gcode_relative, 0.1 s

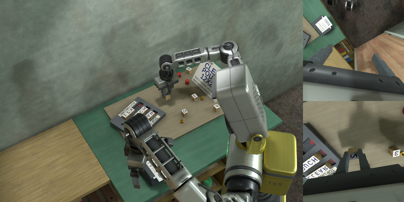R 432 -435 82, -1 0 -100, -75 -66 0, 25. L 371 233 448, 0 0 -100, 0 100 0, 110. Base. Camera 160 836 1453, 18 -65 -74, -97 -23 -4

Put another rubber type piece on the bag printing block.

T1 G91 G1 X14.5 Y4.4 Z-0.2 A-0.2 B0.0 C9.1 S0.0
